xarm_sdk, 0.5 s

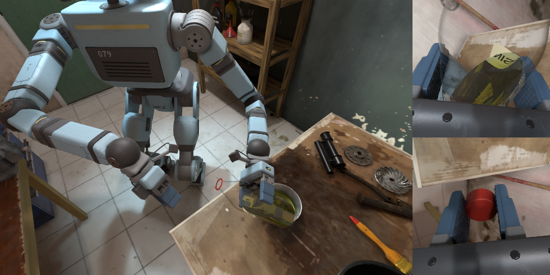R 602 290 981, 26 61 -75, 32 68 66, 31. L 567 517 950, 100 -5 -7, -8 -57 -82, 74. Camera 817 453 1485, -65 -15 -74, -15 99 -6
right.set_servo_cartesian([602.4, 289.7, 980.6, 138.7, -0.9, 155.5])
right.set_gripper_position(282)
left.set_servo_cartesian([567.0, 517.4, 950.2, -94.7, -35.0, -89.9])
left.set_gripper_position(672)

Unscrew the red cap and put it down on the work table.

right.set_servo_cartesian([610.0, 297.7, 933.8, 148.8, -24.6, 114.4])
right.set_gripper_position(152)
left.set_servo_cartesian([511.5, 630.7, 948.9, -98.2, -24.3, -79.4])
left.set_gripper_position(646)
